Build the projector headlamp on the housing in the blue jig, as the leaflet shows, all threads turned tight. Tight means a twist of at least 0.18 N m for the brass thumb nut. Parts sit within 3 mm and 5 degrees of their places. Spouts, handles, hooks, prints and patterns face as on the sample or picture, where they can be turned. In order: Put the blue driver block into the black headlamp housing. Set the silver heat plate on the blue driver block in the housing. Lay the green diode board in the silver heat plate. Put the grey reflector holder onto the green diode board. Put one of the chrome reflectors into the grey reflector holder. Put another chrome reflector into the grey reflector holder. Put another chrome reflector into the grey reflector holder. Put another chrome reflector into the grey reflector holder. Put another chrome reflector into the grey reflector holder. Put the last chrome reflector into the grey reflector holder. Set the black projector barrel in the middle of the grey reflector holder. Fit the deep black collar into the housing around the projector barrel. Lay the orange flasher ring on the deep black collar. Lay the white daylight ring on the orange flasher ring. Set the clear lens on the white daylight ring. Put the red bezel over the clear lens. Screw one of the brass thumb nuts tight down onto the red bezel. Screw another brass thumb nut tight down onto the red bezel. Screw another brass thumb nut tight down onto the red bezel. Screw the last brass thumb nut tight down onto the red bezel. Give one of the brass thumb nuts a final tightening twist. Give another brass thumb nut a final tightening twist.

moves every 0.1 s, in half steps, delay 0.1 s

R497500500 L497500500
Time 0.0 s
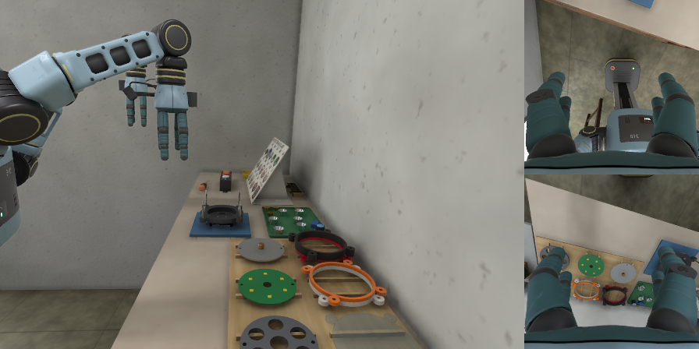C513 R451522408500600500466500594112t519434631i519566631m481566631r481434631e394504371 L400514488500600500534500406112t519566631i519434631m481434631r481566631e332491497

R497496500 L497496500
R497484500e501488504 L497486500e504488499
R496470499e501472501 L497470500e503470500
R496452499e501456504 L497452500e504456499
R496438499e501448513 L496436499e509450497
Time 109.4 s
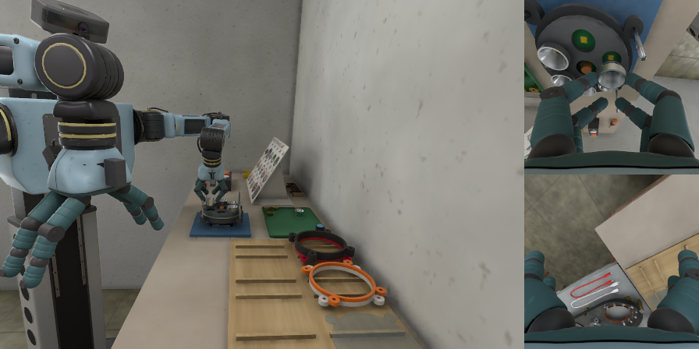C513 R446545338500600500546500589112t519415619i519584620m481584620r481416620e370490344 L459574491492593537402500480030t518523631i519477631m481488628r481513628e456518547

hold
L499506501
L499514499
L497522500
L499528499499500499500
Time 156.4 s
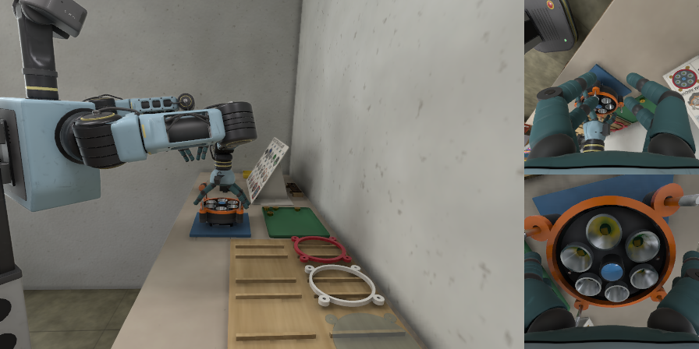C513 R469584493500600500401500510112t519411617i519589617m481590616r481410616e483508421 L435551540519597483567500574036t518526630i519474631m481474631r481526631e352508528

R499478499t500499499
R499454499500502500500t500507504i500493504m500493504r500506504
R504420493500504500500t500513508i500487508m500488507r500513508
R513400482500508500500t500513508i500487508m500488507r500513508
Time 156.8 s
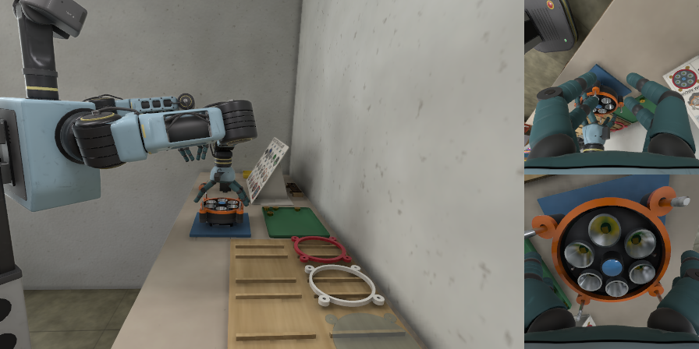C513 R469579493500600500401500511112t519416620i519583620m481585619r481416620e483506420 L436551540519597483567500574036t518526630i519474631m481474631r481526631e352508528

R537412452500520500500t500512508i500489508m500488508r500511507
R563438425500532500500t500512508i500487508m500489507r500512508e515476418
R584466402500542500500t500512506i500488506m500488507r500512506e518492401
R592484391499546501500t500513503i500485503m500487505r500513504
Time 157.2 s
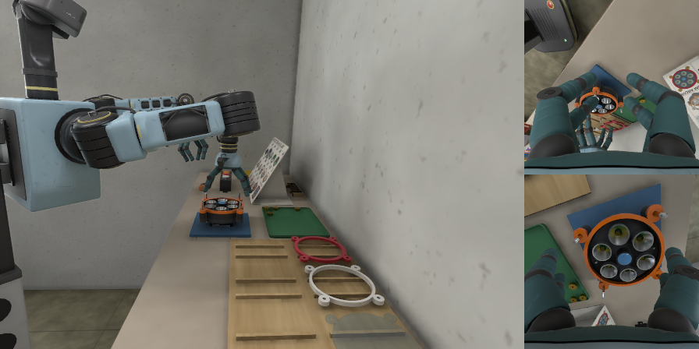C513 R476567486500600500402500522112t519429629i519571629m481573627r481428628e485502412 L435551540519597483567500574036t518526630i519474631m481474631r481526631e352508528

R595494388497548500500t500513501i500487501m500488503r500514502
R595498388497550500500t500511500i500488500m500490501r500513500
R596504387499550499500t500505500i500495500m500493501r500505500
R596508387499550499500t500503500i500496500m500494500r500505500
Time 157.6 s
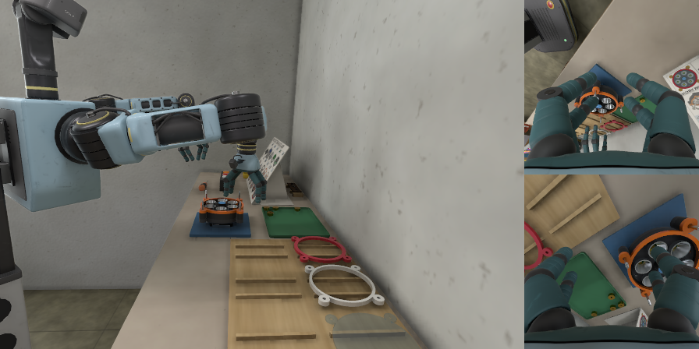C513 R491566469500600500411500546094t519445631i519556631m481560631r481444631e487504395 L436551540519597483567500574036t518526630i519474631m481474631r481526631e352508528

R596514387499548499500m500494500
R596522387499548499500t500502500i500497500m500498500
R596530387499550499500t500506501i500491501m500493502r500509501
R596538387499550499500t500501500i500499500m500498500r500501500
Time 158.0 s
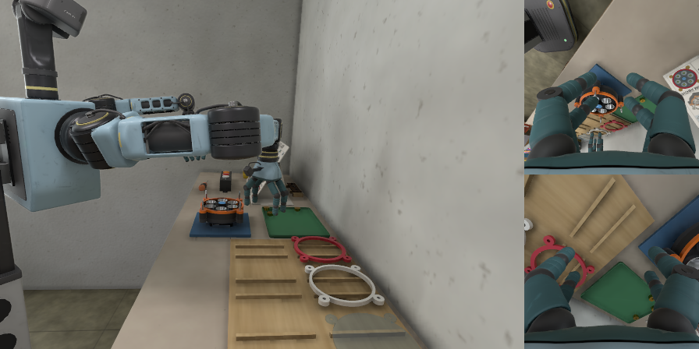C513 R507568452500600500427500568090t519447631i519553631m481555631r481447631e486509379 L436551540519597483567500574036t518526630i519474631m481474631r481526631e352508528

R595540385499550499500t500499500i500501500r500499500
R595542385499550499500
R595542385499550499500
R596542387499550499500
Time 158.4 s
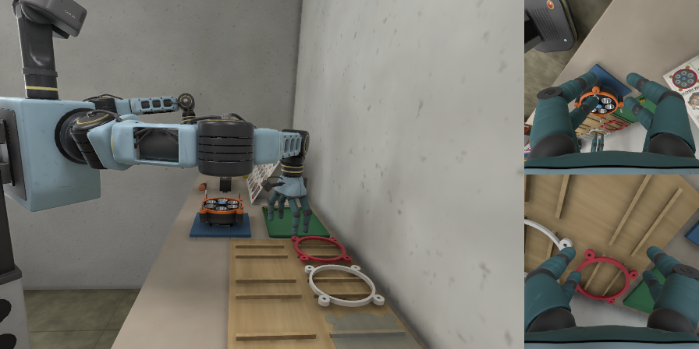C513 R525576432499600501451499587088t519447631i519552631m481552631r481447631e483516368 L436551540519597483567500574036t518526630i519474631m481474631r481526631e352508528

R598542385499548499500i500501500
R596540387499548499500
R594540390497548497500
R588536395497546497500
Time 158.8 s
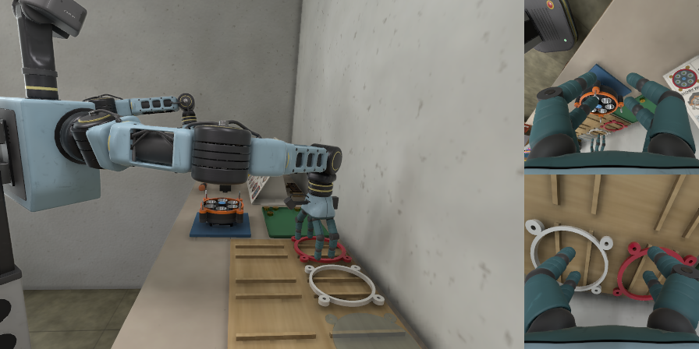C513 R538581417499600501472499596089t519447631i519553631m481553631r481447631e482517366 L436551540519597483567500574036t518526630i519474631m481474631r481526631e352508528

R573530412497538497500
R556522432497528497500
R533514457497518497500
hold
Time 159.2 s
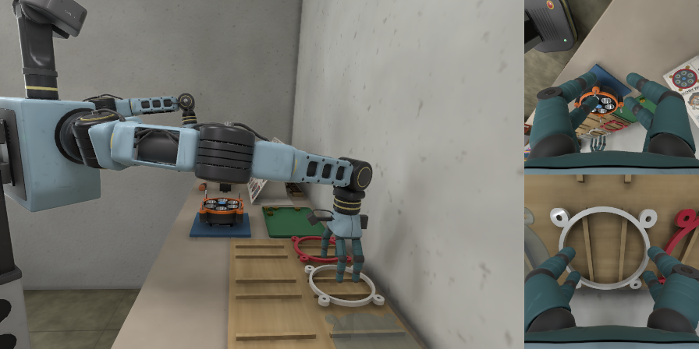C513 R550586404499600500491500600089t519447631i519553631m481553631r481447631e483518369 L436551540519597483567500574036t518526630i519474631m481474631r481526631e352508528

R504502490500504497500
hold
hold
hold
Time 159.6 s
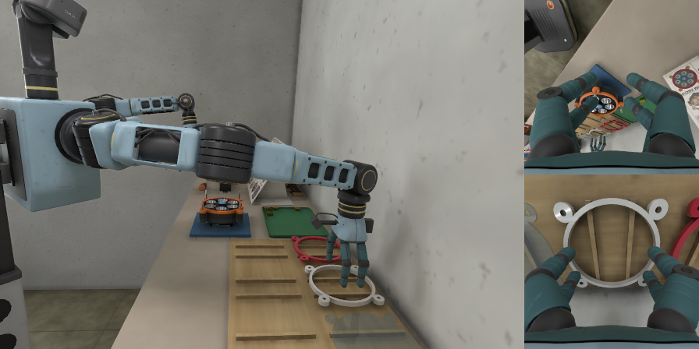C513 R552587402500600500494500600089t519447631i519553631m481553631r481447631e483518369 L436551540519597483567500574036t518526630i519474631m481474631r481526631e352508528

R497510500
R496522499500498500500
R496532499
R496534499
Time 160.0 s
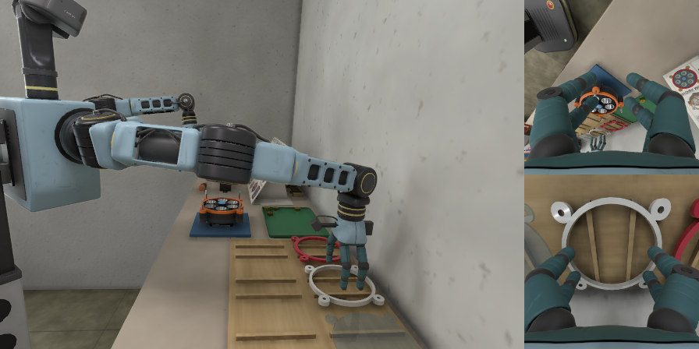C513 R552590402500600500494500600089t519447631i519553631m481553631r481447631e484518370 L436551540519597483567500574036t518526630i519474631m481474631r481526631e352508528

R497530500
R497526500t500494500i500506500m500507500r500494500
R496518501t500490500i500510500m500510500r500490500
hold
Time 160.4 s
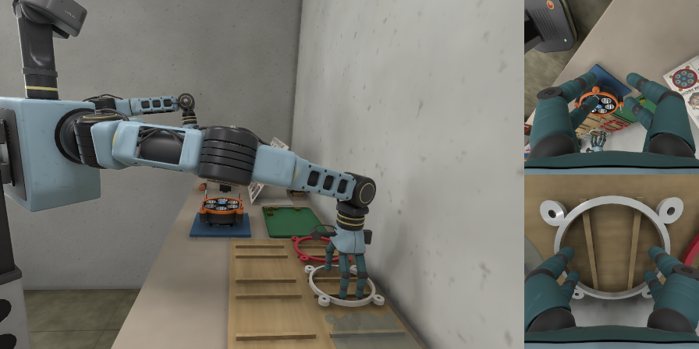C513 R552595402500600500493500600099t519442631i519557631m481558631r481443631e484519371 L436551540519597483567500574036t518526630i519474631m481474631r481526631e352508528

hold
Rt500496499i500505499m500506499r500495499
Rt500495498i500506498m500507498r500494498
R499498499i500507498m500508498
R499484499t500494498i500508498m500509498r500493498
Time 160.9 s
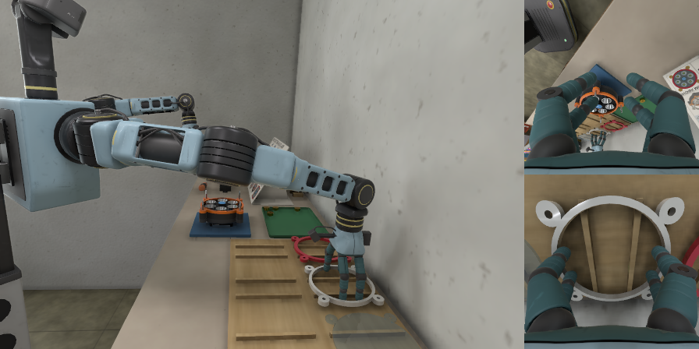C513 R551595403500600500493500600101t519441632i519558632m481557632r481441632e484519371 L435551540519597483567500574036t518526630i519474631m481474631r481526631e352508528

R496464501499498499500t500493498i500508497m500510497r500492497
R486436511499494499500i500509497m500511497r500491497 L496498499
R470416529499486499500t500492498i500510497m500512496r500490497
R444420557500472500500t500491497i500511496m500513495r500490496
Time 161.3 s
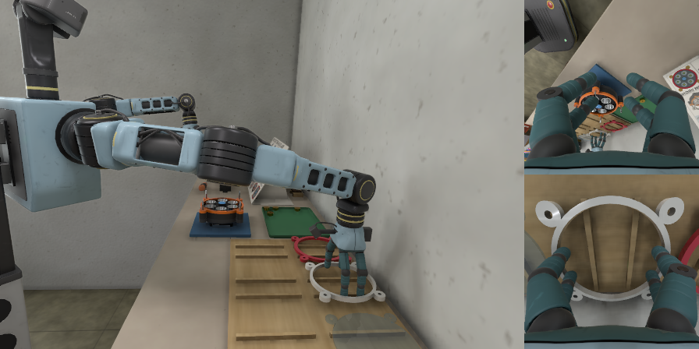C513 R551590403500600500491500600101t518441632i519558632m481557633r481441632e483518368 L436551540519597483567500574036t518526630i519474631m481474631r481526631e351508529

R421432585500458500500i500512496m500514495r500489496
R404448605500448500500t500490496i500513495m500515494
R394454614500442500500i500514495m500516494r500488496
R391458617500442503500t501489496i500515494m500517493r500487495
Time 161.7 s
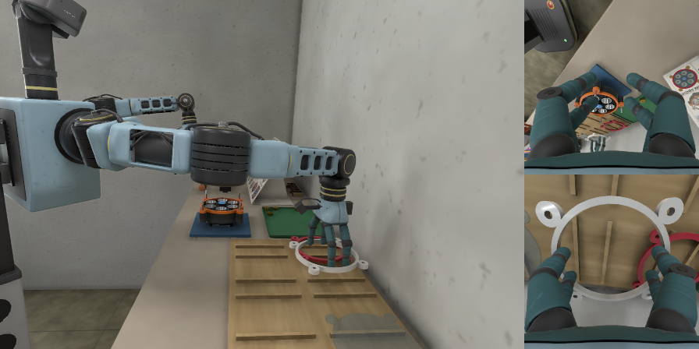C513 R541580414501600500474501596101t518440632i519558633m481557633r481441632e481518365 L435551540519597483567500574036t518526630i519474631m481474631r481526631e351508528

R389460619500440503500m500518493e512480527 Le506500497
R389462619500440503500t501488495i500516493m500519492r500486494
R389460619501440501500i500517493m500520491r500485494
R389462619501440501500t501487495i500518493m500521491
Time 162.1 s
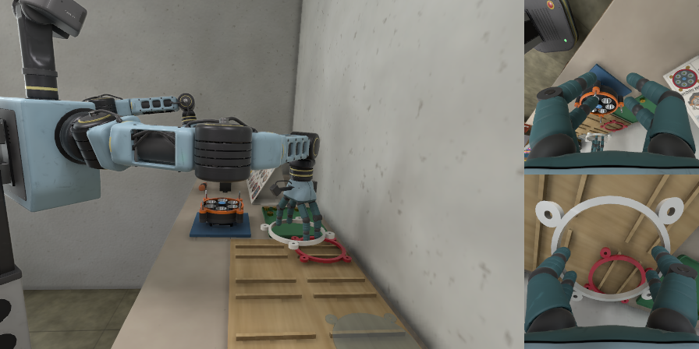C513 R523573435501600499441501581101t518441632i519558632m481558633r481441632e483515370 L436551540519597483567500574036t518526630i519474631m481474631r481526631e352508528

R388464620501440501500t501486495i500518493m500522491r500484494
R388470620500440503500t501486494i500519492m500522490r500483493e521464585
R386476621500440503500t501485494i500520492m500523490r500482493e518462594
R386486621501440501500t501484494i500521492m500524490e514464603
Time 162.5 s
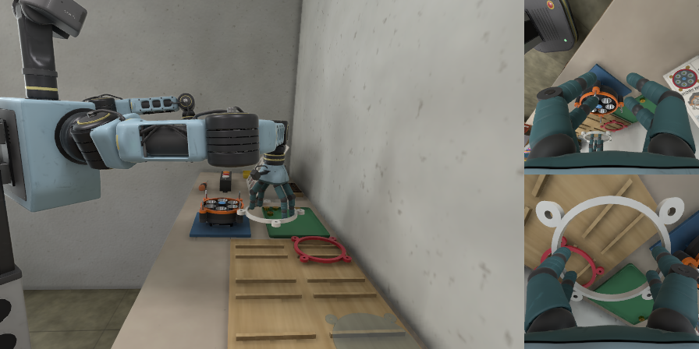C513 R506568454501600500418501558101t518441632i519558632m481558632r481441632e487510381 L436551540519597483567500574036t518526630i519474631m481474631r481526631e352508528

R385494623501440501500t501484494i500521491m500525489r500481492
R385502623501438501500t501483494i500522491m500526489r500480492
R384506621501438501500t501483493i500523490m500527488r500479491
R388508617501442501500t501482492m500527487
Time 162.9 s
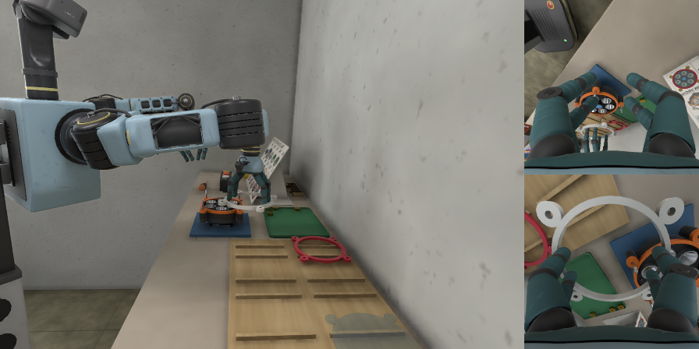C513 R489567473501600499404501528101t518441632i519558632m481558632r481441632e487505399 L436551540519597483567500574036t518526630i519474631m481474631r481526631e352508528

R395506610501446501500t501481492i500524489m500528486r500478490
R411506592501454501500t501481492i500525489m500529486r500477490
R430504571501464501500t502480491i500526488m500530485r500476489e478494580
R456502543501478501500m500531485
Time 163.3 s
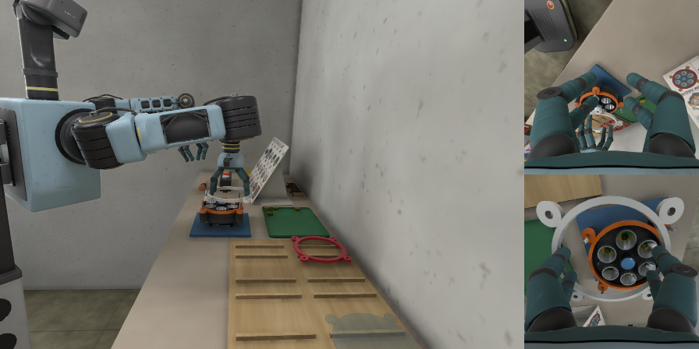C513 R473568489501600499400501500101t518441632i519559632m481558632r481441632e484504416 L435551540519597483567500574036t518526630i519474631m481474631r481526631e352508528

R476500521t502479491i500527487m500531484r500475489
Rt502478490i500528486m500532483r500474488
Rm500533483
Rt502477489i500529485m500534482r500473487
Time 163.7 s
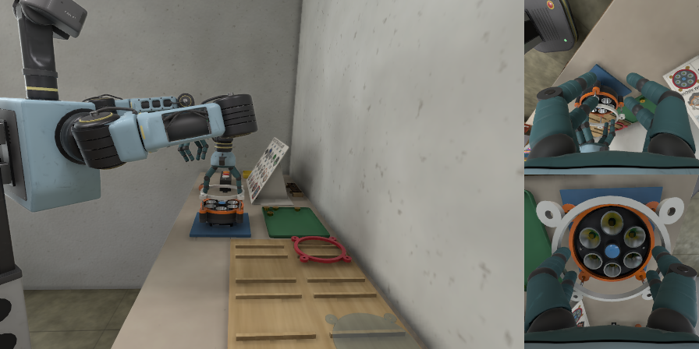C513 R469569493500600500400500493102t518441632i519559633m481558632r481441632e483504419 L435551540519597483567500574036t518526630i519474631m481474631r481526631e351508528

Ri500530485r500472487
Rt502476489i500530484m500535481r500472486
R497502500i500531484m500536481r500471486
R497506500t502475488i500532483m500537480r500470485
R497514500497500500500m500538479
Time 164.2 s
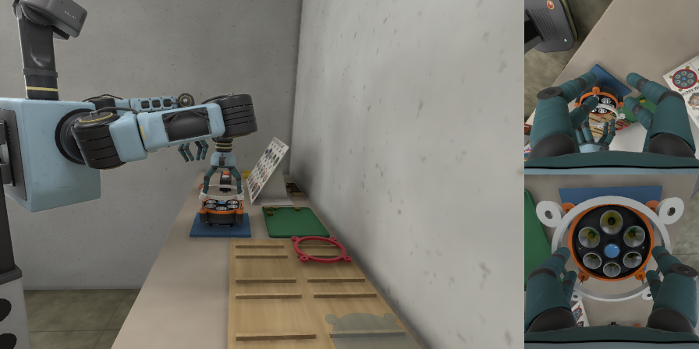C513 R469569494500600500400500493102t518440632i519558632m481558633r481441632e483504419 L435551540519597483567500574036t518526630i519474631m481474631r481526631e352508528

R497518500t502474488i500533482m500538478r500469484
R497522500t502474487i500534481m500539476r500469483
R499524499500500500500t503473487m500540476r500468483
R499526499i500535480m500541475r500468482
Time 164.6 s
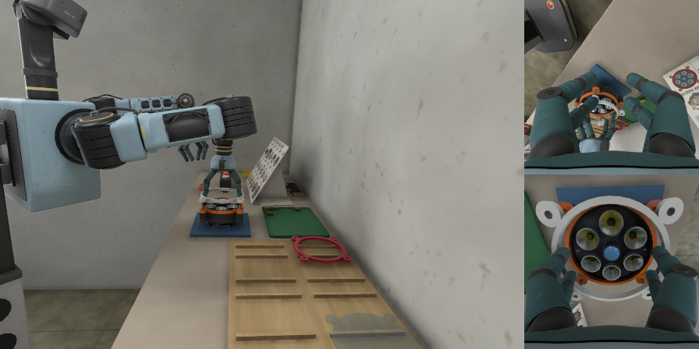C513 R469573494500600499400500493102t518440632i519558632m481557633r481441632e483505420 L435551540519597483567500574036t518526630i519474631m481474631r481526631e352508528

R497528497t503472486i500536480m500541474r500467482
R497528497i500537479m500542473r500467481
R497528497m500543473r500466481
R499520499t503471485i500538478m500544472r500466480
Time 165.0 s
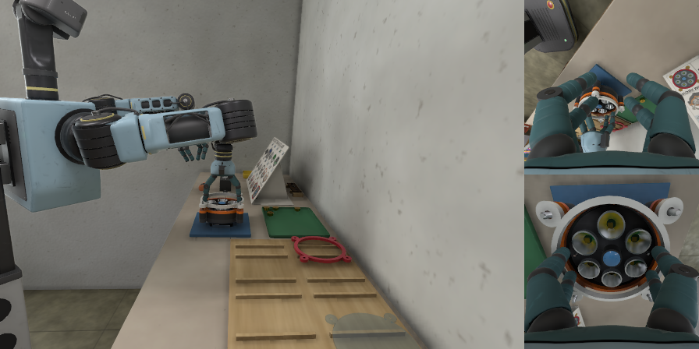C513 R469577494500600499400500493102t518440632i519558632m481557635r481441632e483507420 L435551540519597483567500574036t518526630i519474631m481474631r481526631e351508528

Ri500539478r500465480
Rt503470484i500539476m500542471r500465479
Rm500540473r500464479
Ri500540476m500539474
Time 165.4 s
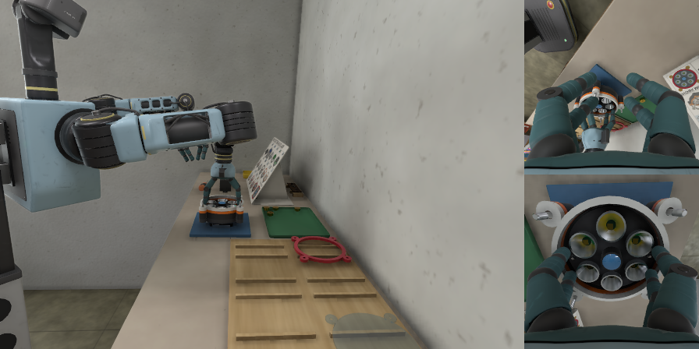C513 R469579494499600499400499493102t518440632i519558632m481557635r481441632e483508420 L435551540519597483567500574036t518526630i519474631m481474631r481526631e352508528

Rt503469483i500540476m500537475r500463478
Rt502487494i500518492m500520488r500484492
Rt501498498i500503498m500505496r500498498
Rt500502499i500499499m500499499r500502499
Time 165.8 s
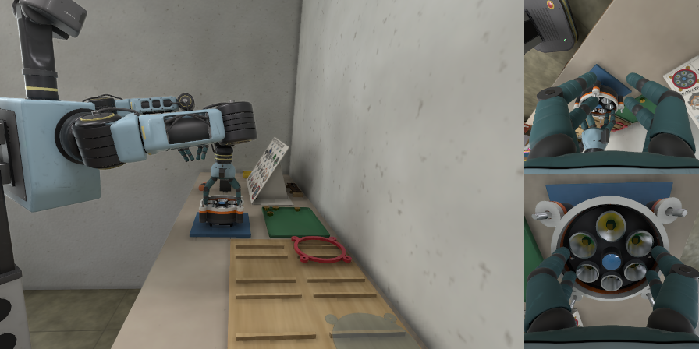C513 R469579494499600499400499493102t518440631i519558631m481557631r481441631e483508421 L435551540519597483567500574036t518526630i519474631m481474631r481526631e352508528

Rt500504500i500496500m500497500r500505500
Rt500502501i500498501m500498501r500502501
Rt500506502i500491502m500491502r500510502
Rt500510502i500484502m500484502r500516502
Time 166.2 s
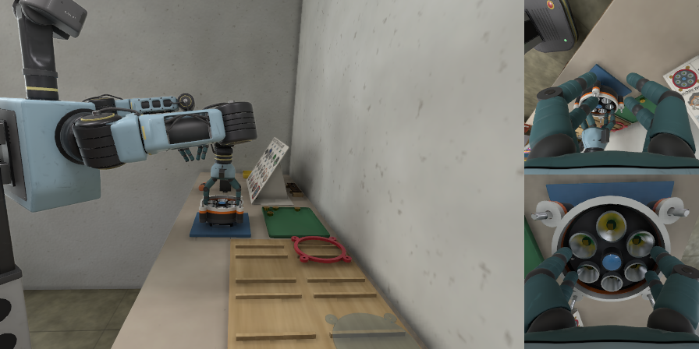C513 R469579494500600499400500493097t518443631i519556631m481556631r481444631e483508420 L435551540519597483567500574036t518526630i519474631m481474631r481526631e352508528

Rt500501500i500498500m500498500r500503500
Rt500503500i500494500m500494500r500506500
Rt500497498i500507498m500508498r500492498
R497494497t500496499i500508499m500508499r500492499
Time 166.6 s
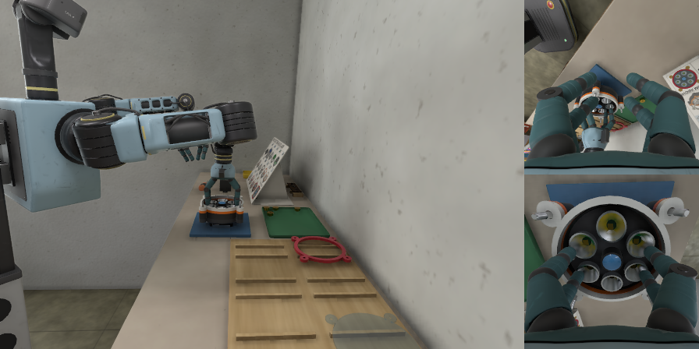C513 R469579494500600499400500493083t518448632i519548632m481547632r481453632e483508420 L435551540519597483567500574036t518526630i519474631m481474631r481526631e352508528

R497476497i500508499
R500452494500502500500t500494499i500508499m500508499r500492499
R516434471500510500500t500484497i500517497m500517497r500483497
R536428440500520500500t500473489i500528489m500528489r500472489
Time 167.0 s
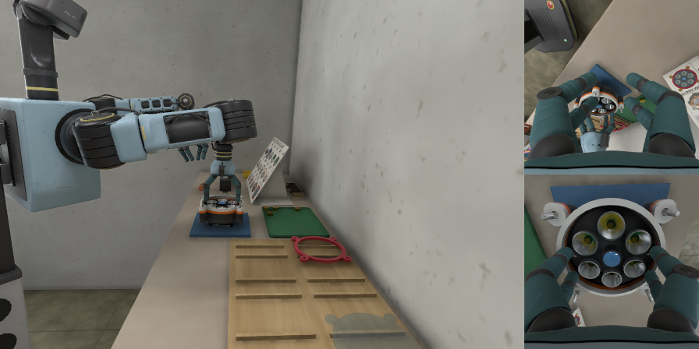C513 R469575493500600499400500494098t518442631i519557631m481557631r481443631e483507420 L435551540519597483567500574036t518526630i519474631m481474631r481526631e352508528

R558444402500532500500t500471486i500530486m500531486r500470486
R574468375500540500500m500522487
R584486360500544500500i500512492e515510360
R586494356500546500500
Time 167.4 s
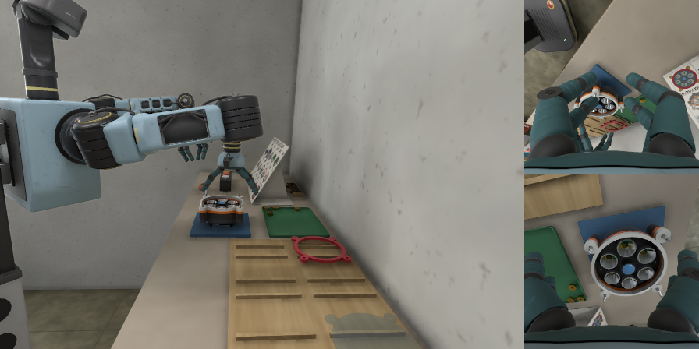C513 R481566476500600500401500514112t518411617i519587618m481588618r481413618e487505400 L435551540519597483567500574036t518526630i519474631m481474631r481526631e351508528

R587500354499548499500
R586504353497548500500r500499499
R586512353497548500500
R586520353497548500500
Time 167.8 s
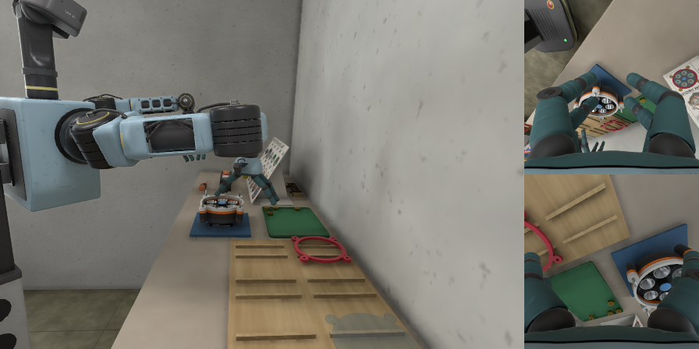C513 R493566456500600501406500535112t518411617i519589617m481588617r481411617e487509382 L436551540519597483567500574036t518526630i519474631m481474631r481526631e352508528

R586526353499548499500
R586528353499548499500
R586530353497548500500
R587530354497548500500
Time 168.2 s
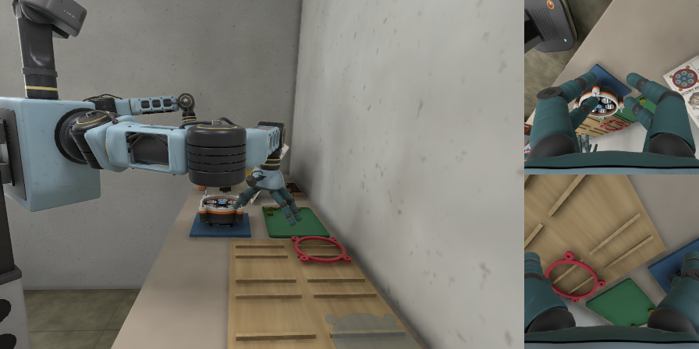C513 R509571431500600501421499561112t518411617i519589617m481588617r481411617e479518360 L436551540519597483567500574036t518526630i519474631m481474631r481526631e352508528

R587530354496548499500e456536443
R586532353497548497500e461536454
R584532354499548499500
R584532354499548499500
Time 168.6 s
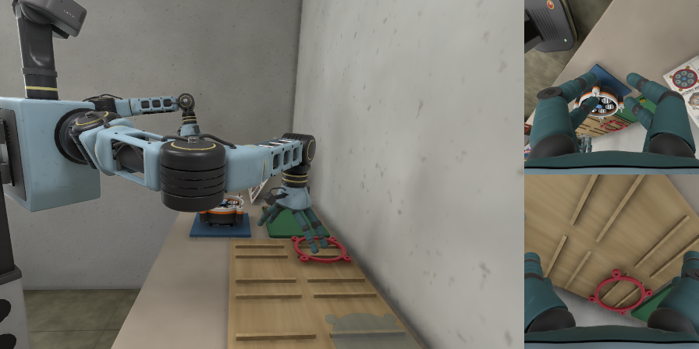C513 R523576409500600501439499579112t518411617i519589617m481588617r481411617e472524351 L436551540519597483567500574036t518526630i519474631m481474631r481526631e352508528

R584532354499548499500
R586530353497548497500
R586530353497548497500
R586530353497548497500e515494516
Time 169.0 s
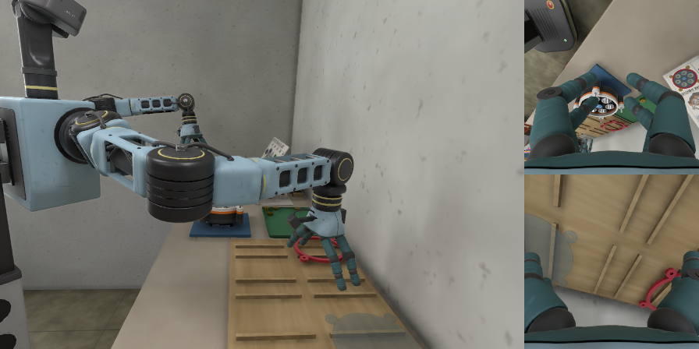C513 R536580389499600501458499591112t518411617i519589617m481588617r481411617e470525349 L436551540519597483567500574036t518526630i519474631m481474631r481526631e352508528

R583530358499546499500e531488532
R578528365499544499500e540482547
R564522388497536497500
R551512412496528496500
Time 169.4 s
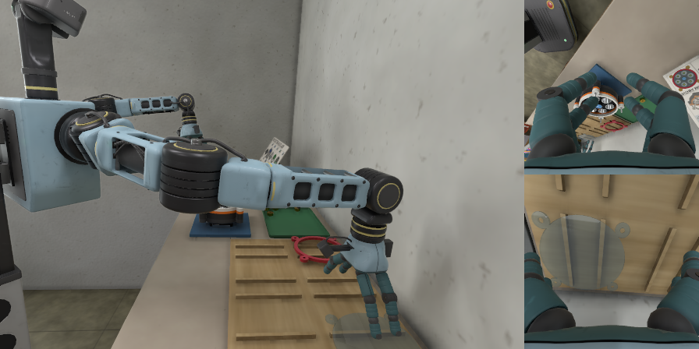C513 R550586366498600502484498599112t518411617i519589617m481588617r481411617e475522355 L436551540519597483567500574036t518526630i519474631m481474631r481526631e352508528

R532504444496518496500
hold
hold
hold
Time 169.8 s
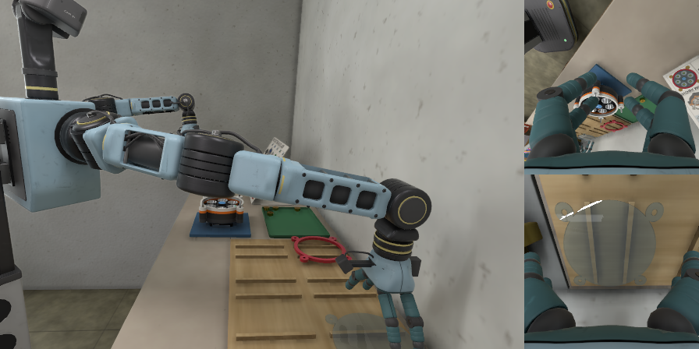C513 R555587359500600501491499600112t518411617i519589617m481588617r481411617e478520360 L436551540519597483567500574036t518526630i519474631m481474631r481526631e351508528

hold
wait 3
R494496500
hold
hold
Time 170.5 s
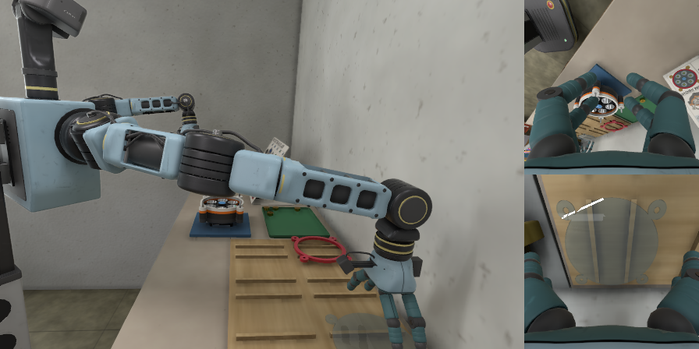C513 R555587359500600500492500600112t518411617i519589617m481588617r481411617e479520360 L436551540519597483567500574036t518526630i519474631m481474631r481526631e352508528

R494496500
hold
hold
hold
R494516500
